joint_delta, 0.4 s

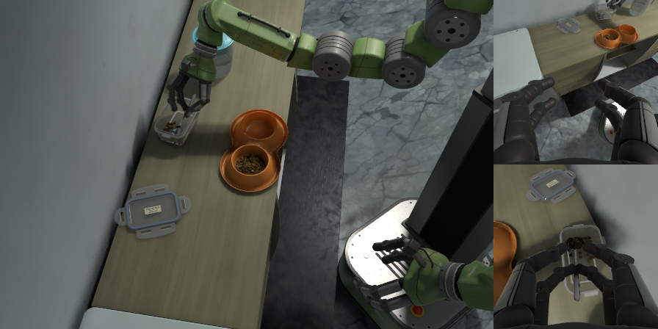R joints 50 23 47 38 75 -113 57, 578 -553 78, 62 23 -75, 43 -90 7, 22, tips 18 -19 146, 18 19 147, -18 6 143, -18 -7 142. L joints 10 4 71 62 114 -151 103, 560 100 227, 25 -68 -69, -94 -34 -1, 64, tips 18 40 147, 18 -40 147, -18 -40 146, -18 40 146. Torso joints 698. Camera 969 273 1128, -33 -46 -82, -81 59 0

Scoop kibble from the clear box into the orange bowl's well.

R556360527602592615447499t500500501i500500500m500482489r500518489 L500500499500499500500501t500499500i500500500m500499500r500501500
